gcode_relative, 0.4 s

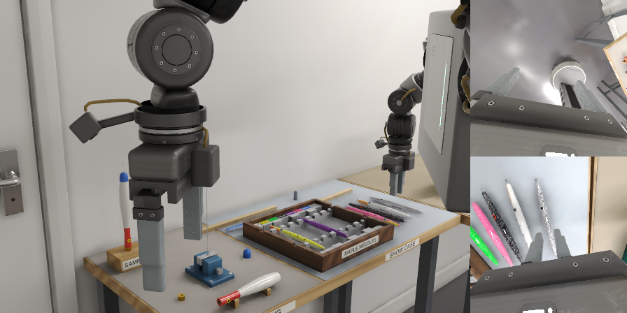R 115 -718 55, 0 0 -100, -58 -81 0, 23. L 436 410 337, 0 0 -100, 0 -100 0, 110. Camera 266 880 571, 21 -94 -26, -98 -22 0

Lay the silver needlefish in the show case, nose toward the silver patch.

T1 G91 G1 X0.0 Y-0.2 Z-8.1 A0.0 B0.0 C0.0 S23.1
